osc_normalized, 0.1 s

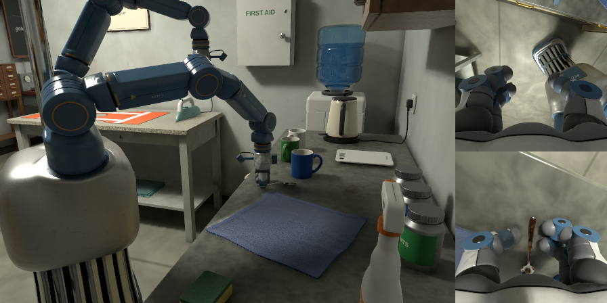R 608 -98 14, 0 0 -100, 50 87 0, 24, tips 0 -24 108, 15 23 109, -15 23 109. L 467 79 352, 0 0 -100, -50 -87 0, 47, tips 0 36 116, 15 -34 117, -15 -34 117. Camera 32 -1058 470, 40 87 -29, 90 -43 -3

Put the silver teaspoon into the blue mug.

[0.000, 0.000, 0.000, 0.000, 0.000, 0.000, 0.68, 0.000, 0.034, -0.003, 0.000, -0.033, -0.001, 0.000, -0.033, -0.001, 0.000, 0.000, 0.000, 0.000, 0.000, 0.000, 0.17, 0.000, 0.000, 0.000, 0.000, 0.000, 0.000, 0.000, 0.000, 0.000]
